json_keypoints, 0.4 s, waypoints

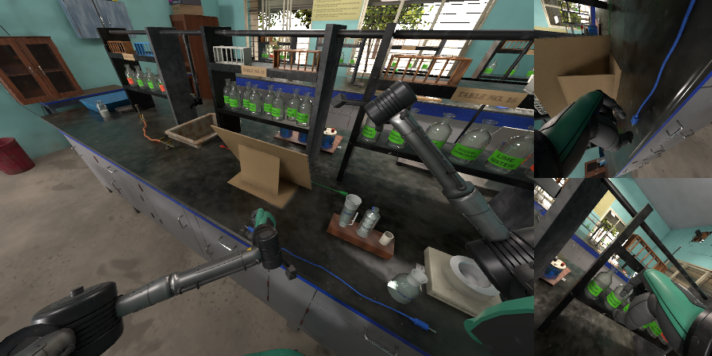R 552 -415 357, 38 -45 -81, 62 -53 58, 15, tips 15 25 124, 15 68 126, 6 43 75, -10 40 66, -22 39 60. L 459 -16 41, 45 55 -71, -77 64 0, 16, tips 15 -25 124, 15 -68 126, 6 -44 75, -10 -40 66, -21 -39 60. Base. Head -8 38. Camera 96 -12 558, 77 -11 -63, -14 -99 0
{"right": {"points": [506.6, -361.9, 454.3, 540.9, -406.0, 346.7, 562.6, -424.8, 367.1], "thumb": [14.7, 25.4, 124.5], "index": [14.8, 67.7, 125.9], "middle": [6.2, 43.5, 74.6], "ring": [-9.7, 40.4, 66.1], "little": [-21.5, 39.4, 59.7]}, "left": {"points": [404.7, -81.6, 125.2, 444.9, -4.6, 40.6, 472.4, -27.4, 40.4], "thumb": [14.7, -25.1, 124.4], "index": [15.1, -68.0, 125.7], "middle": [6.4, -43.6, 74.5], "ring": [-9.7, -40.1, 65.7], "little": [-21.1, -39.2, 59.6]}, "base": [0.0, 0.0, 0.000], "head": [-0.139, 0.662]}

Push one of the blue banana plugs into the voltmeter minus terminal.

{"right": {"points": [506.6, -362.1, 454.2, 540.8, -406.2, 346.5, 562.7, -425.0, 367.0], "thumb": [14.7, 25.3, 124.5], "index": [14.5, 68.1, 125.9], "middle": [6.1, 43.4, 74.6], "little": [-21.3, 39.4, 59.8]}, "left": {"points": [401.8, -89.6, 117.5, 442.2, -12.6, 32.9, 469.4, -35.3, 32.7], "thumb": [14.8, -25.2, 124.4], "index": [14.7, -67.8, 125.7], "middle": [6.4, -43.5, 74.5], "little": [-20.9, -39.2, 59.7]}, "base": [0.0, -0.1, 0.000]}
